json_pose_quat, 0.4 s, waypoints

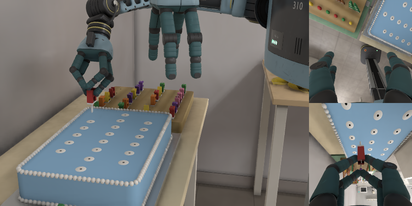R 575 -96 1054, 22 54 -81, -92 39 1, 8, tips 19 -11 130, 19 13 131, -19 5 128, -19 -5 128. L 452 224 1185, 0 0 -100, 0 -100 0, 112, tips 19 66 131, 19 -66 131, -19 -66 131, -19 66 131. Base. Camera 603 815 1314, -19 -93 -31, -98 20 1
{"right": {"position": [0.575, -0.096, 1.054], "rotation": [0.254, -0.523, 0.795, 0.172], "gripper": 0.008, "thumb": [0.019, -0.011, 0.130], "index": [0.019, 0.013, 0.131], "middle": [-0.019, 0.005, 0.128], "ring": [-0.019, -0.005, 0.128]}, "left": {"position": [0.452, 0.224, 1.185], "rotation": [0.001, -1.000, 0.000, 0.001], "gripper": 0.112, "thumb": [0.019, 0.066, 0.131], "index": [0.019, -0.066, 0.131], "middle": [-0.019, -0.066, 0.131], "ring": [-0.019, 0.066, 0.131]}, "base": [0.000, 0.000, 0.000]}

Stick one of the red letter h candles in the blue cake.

{"right": {"position": [0.645, 0.000, 1.039], "rotation": [0.259, -0.521, 0.795, 0.170], "gripper": 0.000, "thumb": [0.019, 0.006, 0.121], "index": [0.019, -0.016, 0.114], "middle": [-0.019, -0.014, 0.116], "ring": [-0.019, 0.014, 0.116]}, "left": {"position": [0.452, 0.225, 1.185], "rotation": [0.000, -1.000, 0.000, 0.001]}}
